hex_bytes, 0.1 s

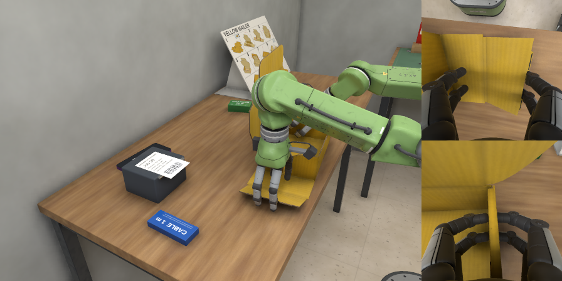R 241 489 940, -56 75 35, 48 -5 88, 5, tips 18 -10 128, 18 11 129, -18 10 129, -18 -11 128. L 127 486 629, 4 100 8, -46 9 -88, 96, tips 19 58 146, 18 -54 147, -18 -54 147, -18 56 146. Base. Camera 512, -2 48 87, 100 5 0

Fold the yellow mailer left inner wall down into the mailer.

800800800800800800FFF8008008008008008008008008008008008008057897B97AA7F87FF575800800800800800800800800800800800800800800800
